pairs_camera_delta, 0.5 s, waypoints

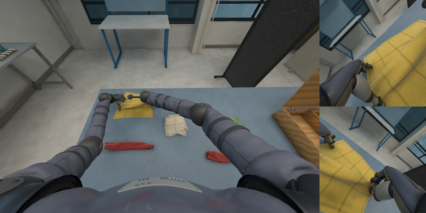R -87 -26 818, 0 58 81, 4 -81 58, 0, tips 17 44 122, 22 58 125, 4 58 125, -13 53 122, -28 55 109. L -310 -21 879, 0 58 82, -15 81 -57, 96, tips 15 11 123, 21 -103 125, 4 -111 124, -13 -103 122, -28 -101 104. Base. Head 0 54. Camera 715, 0 -58 -81

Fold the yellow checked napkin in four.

R: position x=+0 y=+0 z=+0 thumb thumb_x=+0 thumb_y=+8 thumb_z=-3 index index_x=-1 index_y=-7 index_z=-3 middle middle_x=+0 middle_y=-2 middle_z=-1 ring ring_x=+0 ring_y=+0 ring_z=+0 little little_x=+0 little_y=+0 little_z=+0 | L: position x=-1 y=+2 z=-1 rotation rx=-0.1 ry=+0.0 rz=+0.0 thumb thumb_x=+0 thumb_y=+1 thumb_z=-1 index index_x=+0 index_y=-3 index_z=-1 middle middle_x=+0 middle_y=+6 middle_z=+1 ring ring_x=+0 ring_y=-3 ring_z=+0 little little_x=+0 little_y=-4 little_z=-2 | base forward=+0 left=+0 turn_left=+0.0 | head pan=-0.1 tilt=+0.0
